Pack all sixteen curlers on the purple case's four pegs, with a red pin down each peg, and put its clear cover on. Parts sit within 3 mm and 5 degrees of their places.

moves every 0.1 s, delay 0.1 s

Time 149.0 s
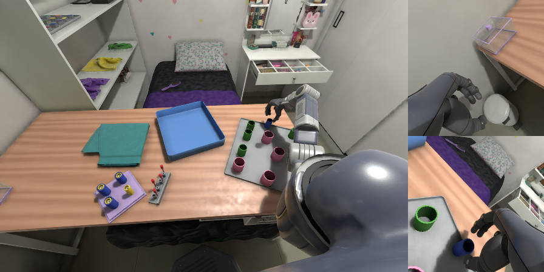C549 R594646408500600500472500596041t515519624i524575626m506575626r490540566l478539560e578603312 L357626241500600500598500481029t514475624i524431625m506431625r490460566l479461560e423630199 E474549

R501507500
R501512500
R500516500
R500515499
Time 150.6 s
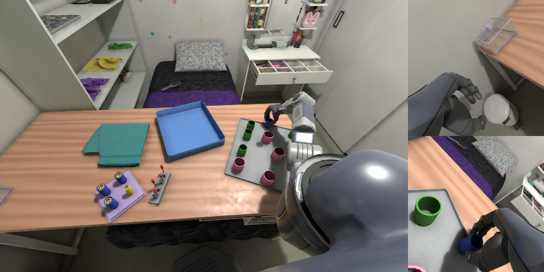C549 R594654409500600500472500596025t515527624i523568625m506566626r490540562l479539556e577603312 L357626241500600500598500481029t514475624i524431625m506431625r490460566l479461560e423630199 E474549

R500470499
R499459498m500496498r500501497l500501498
R493456495e507496499
R486459490
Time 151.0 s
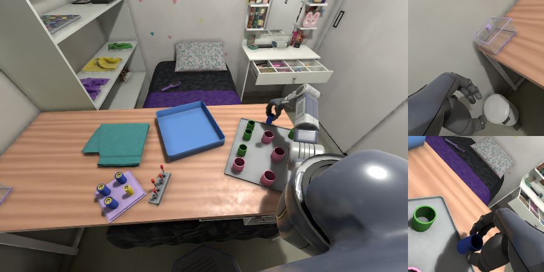C549 R594643409501600500472500596025t515527624i524567625m506566626r490540559l479539554e578602312 L357626241500600500598500481029t514475624i524431625m506431625r490460566l479461560e423630199 E474549

R473472482500499501500t500509498r499501499l500501499
R461485476499497501500t501510498i499495499m500495498
R455495473499493500500t501511497m500494498r500501499l500501499
R452499472500490500500t501512497r500501499l500501499
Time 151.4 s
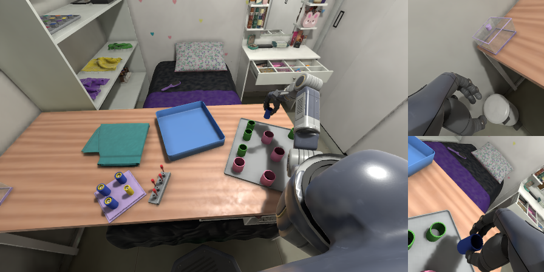C549 R583630402500600500470500595024t515527624i524567625m506566625r490541557l479541552e578608308 L357625241500600500598500481029t514475624i524431625m506431625r490460566l479461560e423630199 E474549

R452500471500490501500
R452500471499489501500r500501499
R452500471499489500500i499494499r500501499
R452500471500489500500e489513487
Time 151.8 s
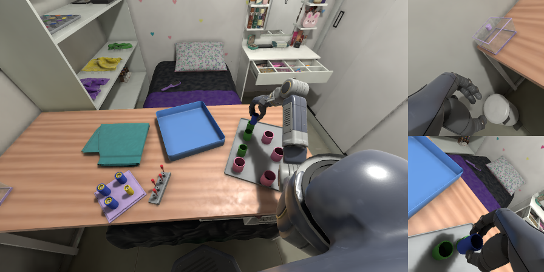C549 R562630390500600500456500590024t515527624i524567625m507566625r490542556l478542551e572617301 L357626241500600500598500481029t514475624i524431625m506431625r490460566l479461560e423630199 E474549

R452500471500489501500e490512488
R453500471499489501500
R453500472499489500500
R453500472500489500500
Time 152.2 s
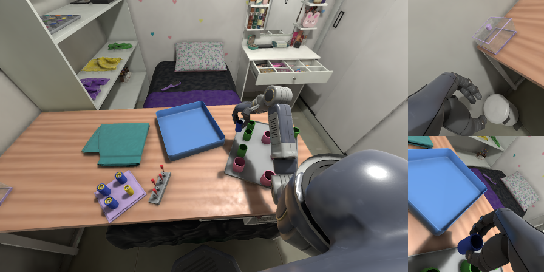C549 R542630378500600500442500582024t515527624i524567626m507566625r490543556l478542551e567623296 L357626241500600500598500481029t514475624i524431625m506431625r490460566l479461560e423630199 E474549

R453500472500490501500
R453500471499490501500
R454499471499489500500
R454499472500489500500
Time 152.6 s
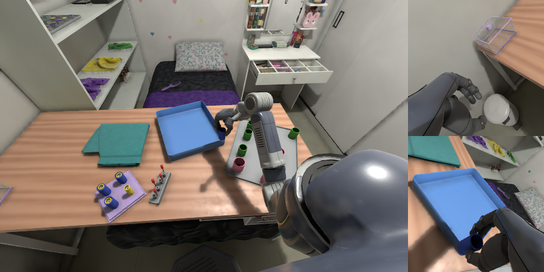C549 R521630365500600500430500571024t515527624i524567626m507566625r490543556l478542551e561627292 L357626241500600500598500481029t514475624i524431625m506431625r490460566l479461560e424630199 E474549

R454500472500489501500e492502499
R453500471500490501500
R454500471500490500500
R454499472500489500500
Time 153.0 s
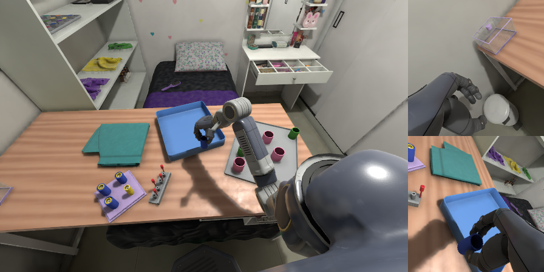C549 R500630353500600500419500559024t515527624i524567626m507566625r490543556l478542551e557628292 L357626241500600500598500481029t514475624i524431625m506431625r490460566l479461560e424630199 E474549

R454499472500489500500
R453499472500490501500
R454500472500490501500
R454500472500489500500
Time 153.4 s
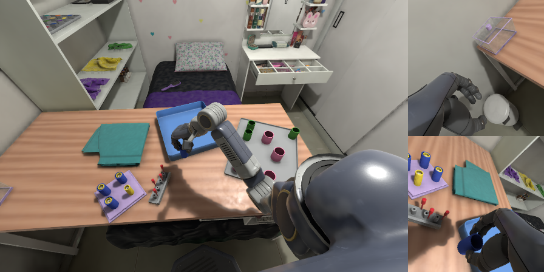C549 R479630341500600500411500545024t515527624i524567626m507566625r490543556l478542551e551627295 L357626241500600500598500481029t514475624i524431625m506431625r490460566l479461560e424630199 E474549

R454499472500489501500e483491516
R454499472500490501500
R455500472500490501500
R454500472500489501500
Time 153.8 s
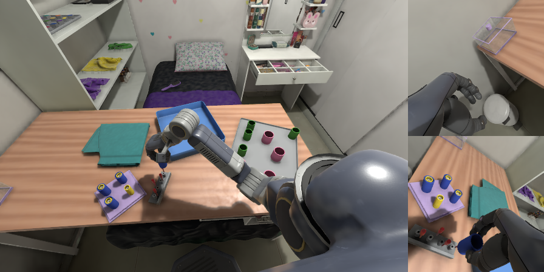C549 R459630329500600500405500530024t515527624i524567626m507566625r490543556l478542551e543624301 L357626241500600500598500481029t514475624i524431625m506431625r490460566l479461560e424630199 E474549

R454499472500489501500
R455500472500490500500
R459504474500491500500
R465508478500492501500
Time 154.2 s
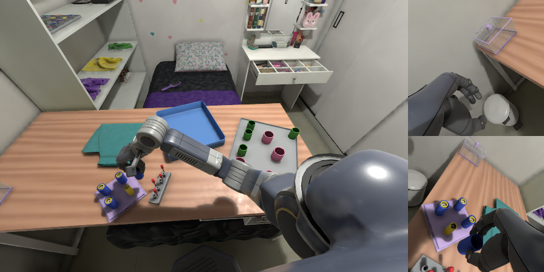C549 R438631317501600500401501515024t515527624i524567626m507566625r490543556l478542551e530618306 L357626241500600500598500481029t514475624i524431625m506431625r490460566l479461560e424630199 E474549

R479511487500495501500
R492512494500498501500
R500508499
R502502500
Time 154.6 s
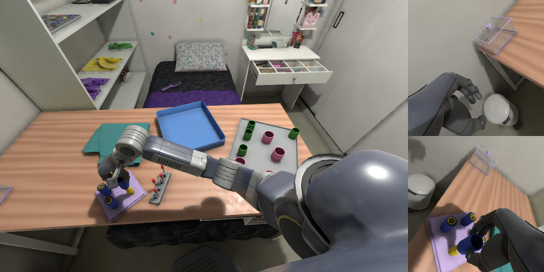C549 R427635310501600500400501507024t515527624i524567626m507566625r490543556l478542551e523616306 L358626241500600500598500481029t514475624i524431625m506431625r490460566l479461560e424630199 E474549

hold
hold
hold
hold
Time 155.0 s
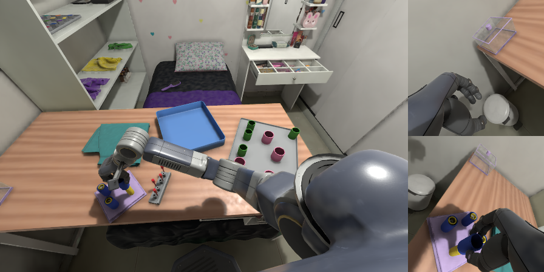C549 R427636310500600500400500507024t515527624i524567626m507566625r490543556l478542551e523617306 L358626241500600500598500481029t514475624i524431625m506431625r490460566l479461560e424630199 E474549

R503499500
hold
R503500500
hold
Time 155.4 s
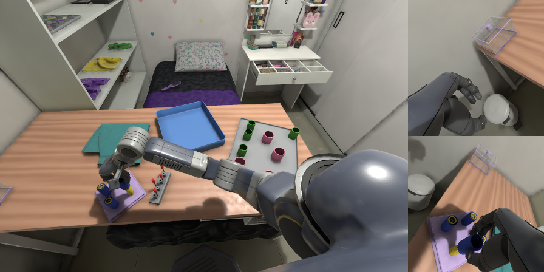C549 R428636310500600500400500507024t515527624i524567626m507566625r490543556l478542551e524617306 L358626241500600500598500481029t514475624i524431625m506431625r490460566l479461560e424630199 E474549

hold
hold
R501501499
R501503499
R501506499
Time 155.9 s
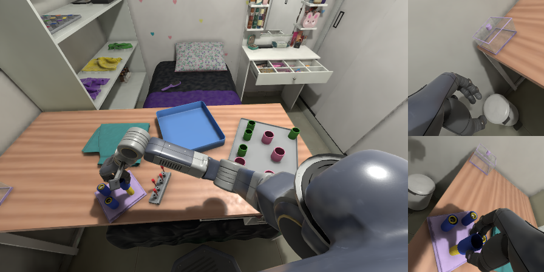C549 R428636310500600500400500507024t515527624i524567626m507566625r490543556l478542551e524617305 L358626241500600500598500481029t514475624i524431625m506431625r490460566l479461560e424630199 E474549

R501508499
R502512500499500501500
R503516500e507505497
R503522500499500502500
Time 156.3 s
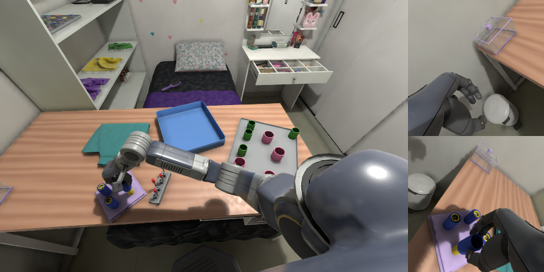C549 R428641310500600499400500507024t515527624i524567626m507566625r490543556l478542551e525619304 L358626241500600500598500481029t514475624i524431625m506431625r490460566l479461560e424630199 E474549

R502525500499500502500
R502521500499500502500
R502513500t501508498i500496499m499496499
R502507499t500503500i500498500m500499500
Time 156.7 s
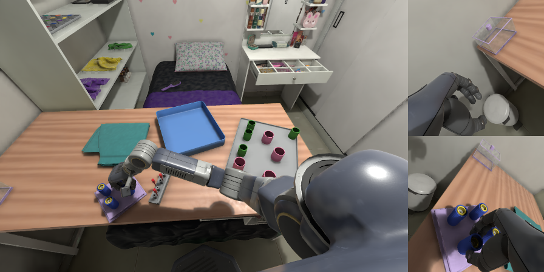C549 R428650311497600498400497507024t515527624i524567626m507566625r490543556l478542551e529622301 L358626241500600500598500481029t514475624i524431625m506431625r490460566l479461560e424630199 E474549

R501503499t500499500i500501500m500501500
Rt500498500i500502500m501502500
Rt500497500i500504500m500503500
Rt500496500i500505500m500504500
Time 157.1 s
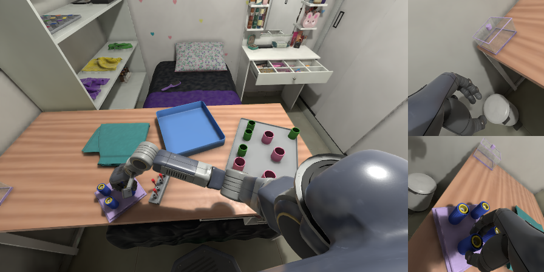C549 R428652311497600498400497507028t515525624i524569626m507567626r490543556l478542551e529623300 L357626241500600500598500481029t514475624i524431625m506431625r490460566l479461560e424630199 E474549

Rt500494500i500506500m500507500r500500503l500498504
Rr500499504l500499503
Rr500498507l501498506
R502498500r500499504
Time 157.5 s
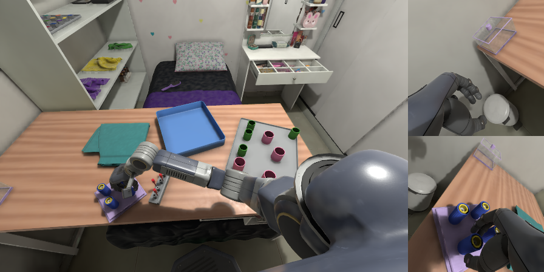C549 R428652311497600498400497507040t515520624i524575626m507574626r490542559l478540554e529623300 L357626241500600500598500481029t514475624i524431625m506431625r490460566l479461560e424630199 E474549

R502493500t500499500r500500504l500500503
R502487500r500500502l500500502
R505478501r500500502l500500502
R511472503r500500502
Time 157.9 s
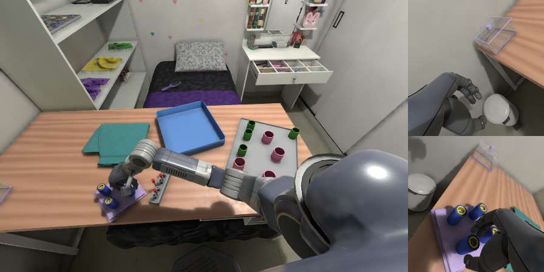C549 R429648311497600498400497506041t515519624i524575626m507575626r490541564l478540558e529622301 L357626241500600500598500481029t514475624i524431625m506431625r490460566l479461560e424630199 E474549

R524478509500502500500r500500502
R537489515500505500500t500497500i500502500m500503500r500499501
R547496519500508499500t500495500i500504500m500505500
R551499520500511499500
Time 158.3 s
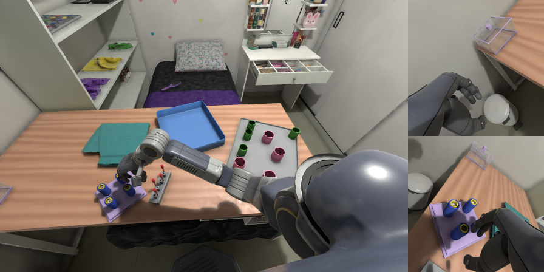C549 R440640316497600498401497512044t515517624i524576626m507576626r490541566l479539559e534623301 L358626241500600500598500481029t514475624i524431625m506431625r490460566l479461560e424630199 E474549

R552500520500512499500e529513479
R552500520500512499500
R551500521500512499500
R551500521500512499500
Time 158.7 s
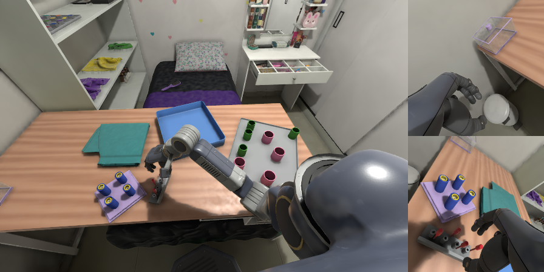C549 R462640325497600499404497529050t515514624i524579626m507580626r490540566l479539559e546629291 L357626241500600500598500481029t514475624i524431625m506431625r490460566l479461560e424630199 E474549

R552500521500512499500
R552500520500512499500
R552500521500512499500
R552500521500512499500
